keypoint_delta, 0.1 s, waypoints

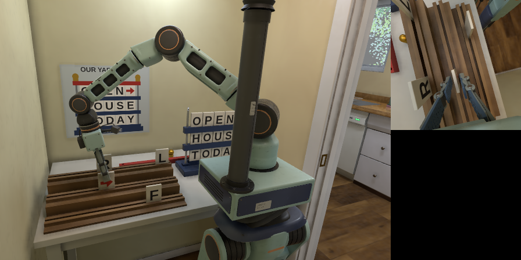R -310 455 844, 20 98 8, 40 0 -92, 24. Base. Camera 572, 2 30 95, 100 -6 0

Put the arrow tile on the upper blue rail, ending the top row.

R500500501510499476490499520 B500499500
